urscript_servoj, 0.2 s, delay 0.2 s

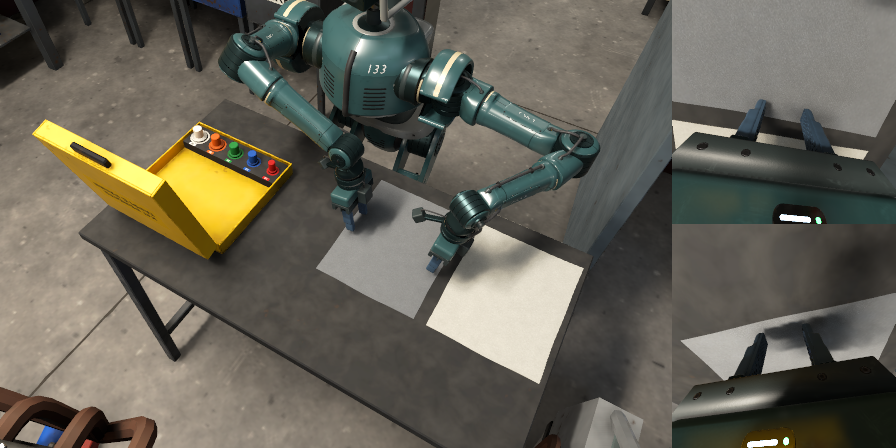R joints 115 -9 -112 90 -63 56 -1, 359 150 27, 2 17 -99, -100 2 -1, 50. L joints 80 85 -78 115 98 -88 -61, 364 367 25, -1 -17 -99, -100 2 1, 50. Torso joints 249. Base. Camera 1059 506 1046, -52 -31 -80, -51 86 0
servoj([2.0083, -0.1588, -1.9632, 1.5674, -1.1050, 0.9829, -0.0131]) # right
rq_move(139) # right
servoj([1.3890, 1.4782, -1.3593, 2.0122, 1.7190, -1.5322, -1.0585]) # left
rq_move(140) # left
set_torso([0.249])
set_base([0.000, 0.000, 0.0000])

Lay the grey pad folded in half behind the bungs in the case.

servoj([1.9824, -0.1676, -1.9877, 1.5647, -1.1278, 0.9539, -0.0065]) # right
rq_move(172) # right
servoj([1.3595, 1.4775, -1.3764, 2.0116, 1.6958, -1.4909, -1.0647]) # left
rq_move(173) # left
